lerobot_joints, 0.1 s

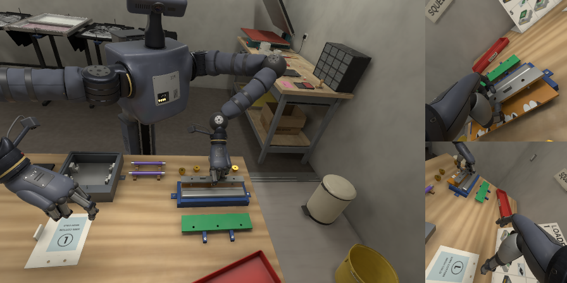R joints 81 116 -75 118 119 -63 -39, 330 -461 196, 0 0 -100, 80 60 0, 96, tips 15 -12 123, 23 106 124, 6 106 125, -10 40 69, -21 38 65. L joints 105 18 -127 124 25 -47 100, 434 -38 61, 11 -10 -99, -74 65 -15, 13, tips 17 -27 107, 18 -66 108, 7 -45 63, -10 -42 56, -22 -41 51. Torso joints 702. Base. Camera 733 -495 670, -46 64 -61, 74 66 13
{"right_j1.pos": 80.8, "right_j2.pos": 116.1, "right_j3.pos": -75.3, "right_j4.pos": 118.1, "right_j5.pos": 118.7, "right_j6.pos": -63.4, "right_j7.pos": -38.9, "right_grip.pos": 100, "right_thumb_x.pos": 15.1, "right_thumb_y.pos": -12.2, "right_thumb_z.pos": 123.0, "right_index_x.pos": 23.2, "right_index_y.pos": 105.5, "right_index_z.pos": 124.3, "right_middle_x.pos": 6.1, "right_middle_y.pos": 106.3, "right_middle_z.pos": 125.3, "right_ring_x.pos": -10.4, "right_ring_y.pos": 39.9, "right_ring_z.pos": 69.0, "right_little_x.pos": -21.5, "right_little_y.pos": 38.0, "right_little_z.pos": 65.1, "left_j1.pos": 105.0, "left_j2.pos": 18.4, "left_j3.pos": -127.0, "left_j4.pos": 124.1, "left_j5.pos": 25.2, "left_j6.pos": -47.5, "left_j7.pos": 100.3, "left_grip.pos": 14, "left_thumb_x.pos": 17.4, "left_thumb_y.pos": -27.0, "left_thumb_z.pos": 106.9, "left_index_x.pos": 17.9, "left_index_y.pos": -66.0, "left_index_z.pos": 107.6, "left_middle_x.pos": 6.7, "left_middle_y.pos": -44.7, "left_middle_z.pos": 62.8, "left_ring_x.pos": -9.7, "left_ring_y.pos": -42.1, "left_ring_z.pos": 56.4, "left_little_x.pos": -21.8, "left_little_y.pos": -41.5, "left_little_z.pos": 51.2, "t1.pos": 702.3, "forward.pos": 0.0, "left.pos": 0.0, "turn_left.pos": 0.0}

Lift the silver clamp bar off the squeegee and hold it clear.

{"right_j1.pos": 80.8, "right_j2.pos": 116.1, "right_j3.pos": -75.3, "right_j4.pos": 118.1, "right_j5.pos": 118.7, "right_j6.pos": -63.4, "right_j7.pos": -38.9, "right_grip.pos": 100, "right_thumb_x.pos": 14.9, "right_thumb_y.pos": -12.0, "right_thumb_z.pos": 123.1, "right_index_x.pos": 23.1, "right_index_y.pos": 105.7, "right_index_z.pos": 124.2, "right_middle_x.pos": 6.0, "right_middle_y.pos": 106.3, "right_middle_z.pos": 125.3, "right_ring_x.pos": -10.5, "right_ring_y.pos": 39.9, "right_ring_z.pos": 67.2, "right_little_x.pos": -21.3, "right_little_y.pos": 38.1, "right_little_z.pos": 60.5, "left_j1.pos": 105.0, "left_j2.pos": 18.4, "left_j3.pos": -126.9, "left_j4.pos": 124.1, "left_j5.pos": 25.2, "left_j6.pos": -47.5, "left_j7.pos": 100.3, "left_grip.pos": 0, "left_thumb_x.pos": 18.3, "left_thumb_y.pos": -39.0, "left_thumb_z.pos": 101.8, "left_index_x.pos": 19.5, "left_index_y.pos": -55.5, "left_index_z.pos": 102.8, "left_middle_x.pos": 6.7, "left_middle_y.pos": -44.8, "left_middle_z.pos": 62.7, "left_ring_x.pos": -9.8, "left_ring_y.pos": -42.2, "left_ring_z.pos": 56.2, "left_little_x.pos": -21.2, "left_little_y.pos": -40.6, "left_little_z.pos": 51.9, "t1.pos": 702.4, "forward.pos": 0.0, "left.pos": 0.0, "turn_left.pos": 0.0}
